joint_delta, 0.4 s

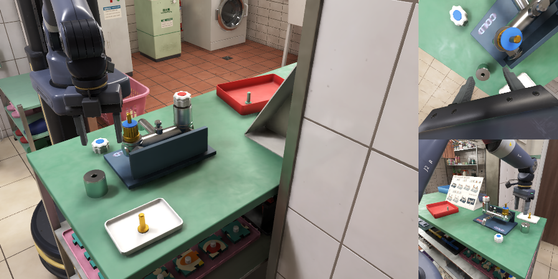R joints 13 49 60 1 71 18, 609 -127 132, 0 1 -100, 52 86 1, 66. Torso joints 525. Base. Camera 1280 -358 552, -66 53 -54, 63 78 1

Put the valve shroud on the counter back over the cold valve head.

R524538484501474309500 B500500500
